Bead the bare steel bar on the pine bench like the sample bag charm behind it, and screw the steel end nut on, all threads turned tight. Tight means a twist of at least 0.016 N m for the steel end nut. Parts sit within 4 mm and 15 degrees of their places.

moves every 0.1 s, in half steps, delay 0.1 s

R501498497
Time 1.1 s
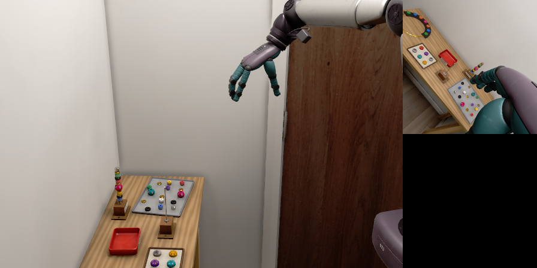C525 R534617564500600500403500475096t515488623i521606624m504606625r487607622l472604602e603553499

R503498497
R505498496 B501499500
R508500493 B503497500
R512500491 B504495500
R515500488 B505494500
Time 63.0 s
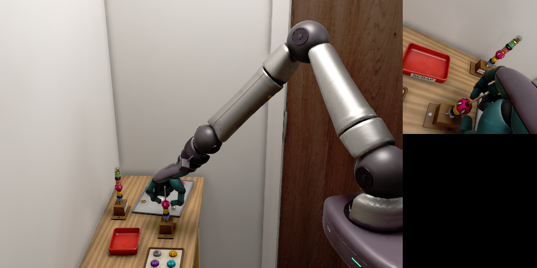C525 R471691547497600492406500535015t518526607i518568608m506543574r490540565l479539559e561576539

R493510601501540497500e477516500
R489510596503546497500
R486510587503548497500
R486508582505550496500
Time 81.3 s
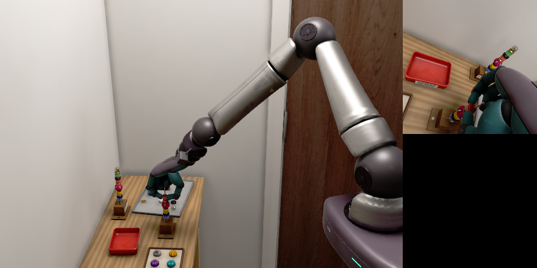C525 R471685543498600492406500533005t518532607i518560608m507544569r490541561l478540555e564574539

Rt499494501i499507499m500500503r500500502l500500502
Rt500498500m500499504r500499503l500499503
Rt500500499i500503500m500499504
R503500501t500501499m500500503r500499503l501499503
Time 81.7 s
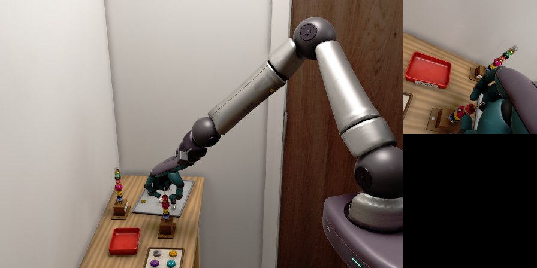C525 R471685543498600492406500533013t517527607i518566607m507543572r490540563l478540557e564574539

R506500515r500500502l501500501
R510504533500502500500r500500502l501500501
R513516563502510499500
R515530591504518499500e492518512
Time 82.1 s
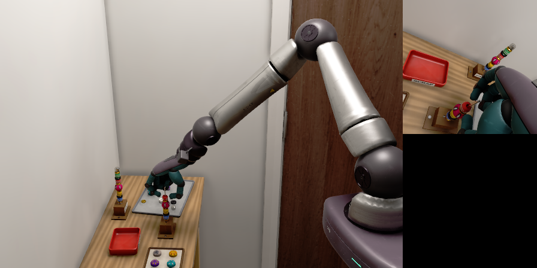C525 R471685546498600492406500534013t517527606i518567608m507544574r490540565l479539559e566575540

R511548609507528497500e460516496
R509560619509536496500
R506566617511536496500
R506564611509532496500
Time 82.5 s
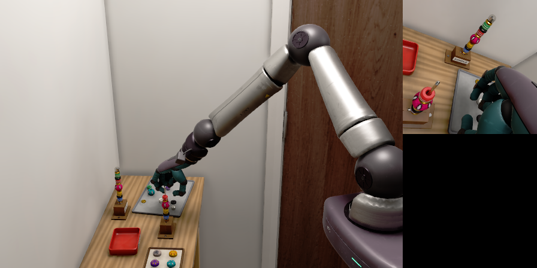C525 R473693563498600495412501548013t517527606i518567608m507544574r490540566l479539559e562578541

R504554590507524497500
R504542567
R504524539504508499500
hold
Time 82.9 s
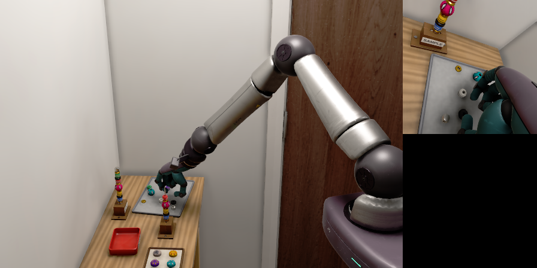C525 R473702577500600499419500558013t517527606i518567608m507544574r490540566l479539559e554585542

hold
hold
R502498499
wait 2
R504508499
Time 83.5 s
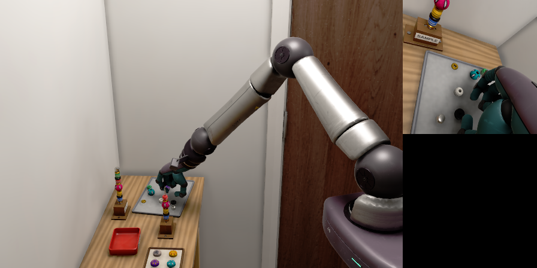C525 R473703579500600500420500559013t517527606i518567608m507544574r490540566l479539559e553586543

R503518497
R503530497e484518502
R504536499e495528515
R504532499e503530520
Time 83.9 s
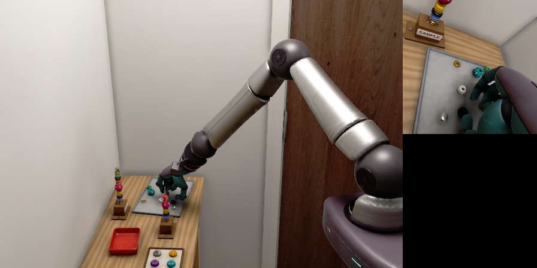C525 R474706579500600500419500559013t517527606i518567608m507544574r490540566l479539559e552587542

R502524499
R502514499
hold
hold
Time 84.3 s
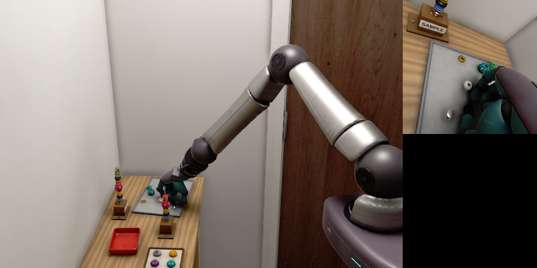C525 R474710579500600500419500559013t517527606i518567608m507544574r490540566l479539559e552591545

hold
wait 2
Rt500505500i500495500
hold
Ri500495500
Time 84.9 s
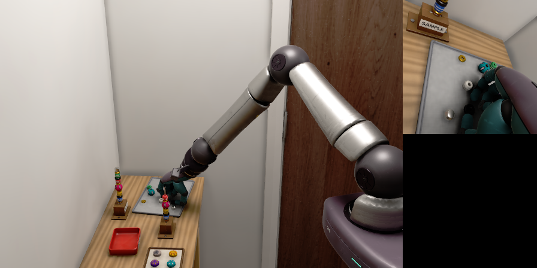C525 R474711579500600500420500559010t517529607i518564608m507544574r490540566l479539559e552592545

Ri500495500
Rt500501500i500495500
Rt500499500i500499500
Rt500500499i500499499m500500499r500500499l500500499
Rm500500497r500500497l500500498
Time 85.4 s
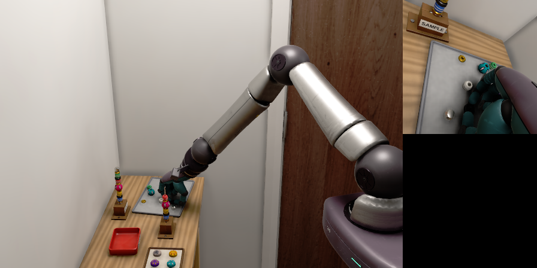C525 R474711579500600500420500559006t517531607i518560608m507544574r490540566l479539559e552592545

R502496499t501503499i501497499l500500497
R503484497m500500497r500500497
R501468491m500500497r500501498l500501498
R500446478500496500500t500502499r500501498
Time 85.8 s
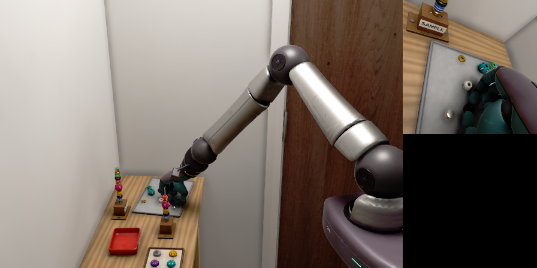C525 R474710579500600500419500559005t518532606i519560608m507544571r490540563l479539557e552591545

R499424464500492500500
R498410445500486500500
R497400430500480500500
R496400420500476500500
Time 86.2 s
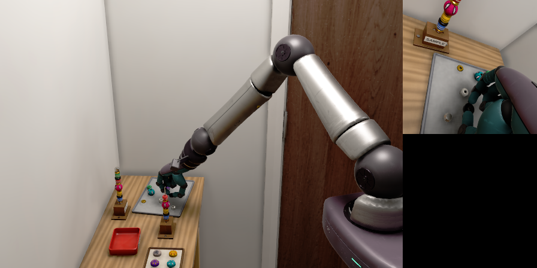C525 R473700574500600500418500557005t518532607i519560608m507544569r490541561l478540555e554583541

R495400414500472500500
R494402410500472500500
R494406406500472500500
R494414406500476500500
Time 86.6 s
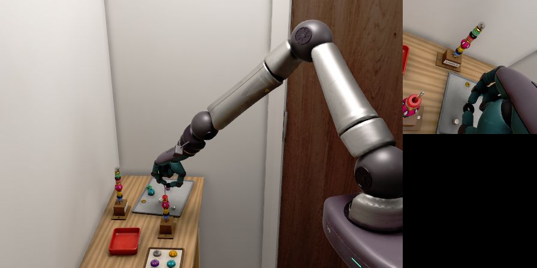C525 R472684562500600500410500545005t518532607i519560608m507544569r490541561l478540555e564575539

R494426410500482500500
R495448425500488500500
R497468441
R499484464
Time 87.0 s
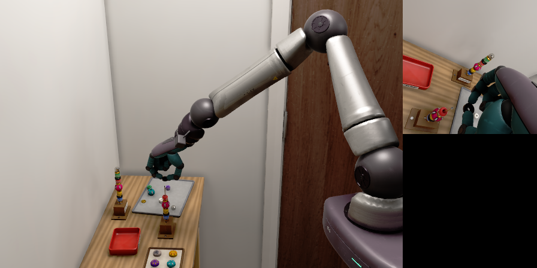C525 R471672548500600501406500534005t518532607i519560608m507544569r490541561l478540555e570569536

R499492481
hold
hold
hold
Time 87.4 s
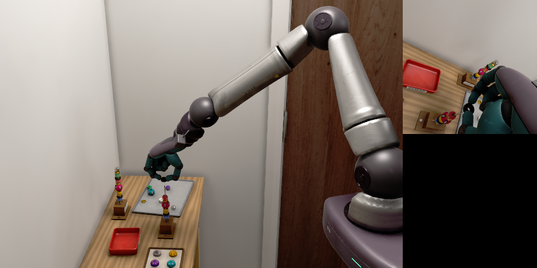C525 R471670543500600500406500533005t518532607i519560608m507544569r490541561l478540555e570567534

R504510499498500501500
R504518500496500501500
R504524500e489506504
R503522501
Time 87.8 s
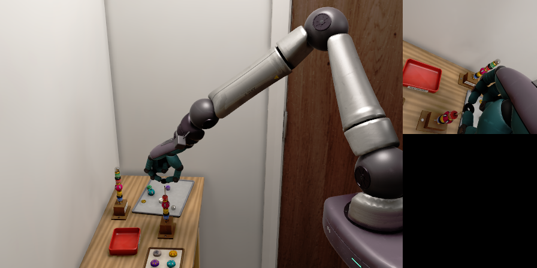C525 R471672543500600499406500533005t518532607i519560608m507544569r490541561l478540555e570567534

R502520499
R502518499
R504524499
R502530499
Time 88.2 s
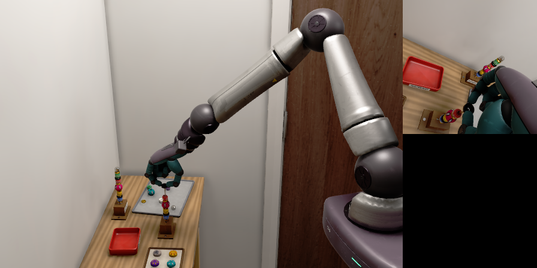C525 R471675543499600499406500533005t518532607i519560608m507544569r490541561l478540555e567568534

R501534497502500499500
R501532497
R501522497
hold
